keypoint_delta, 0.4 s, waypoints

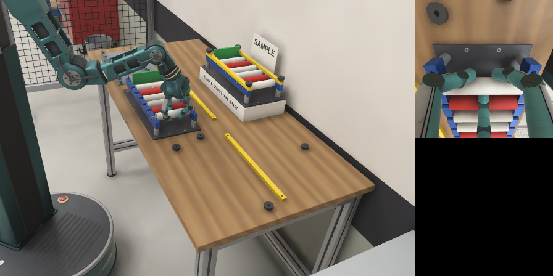R -72 697 1130, -5 100 8, -100 -6 6, 33, tips 0 -23 151, 20 12 151, -24 14 155. Base. Camera 756, 4 57 82, 100 -7 0

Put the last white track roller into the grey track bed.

R498502499498498502507500502t500493504i505503503m511494496 B500500500
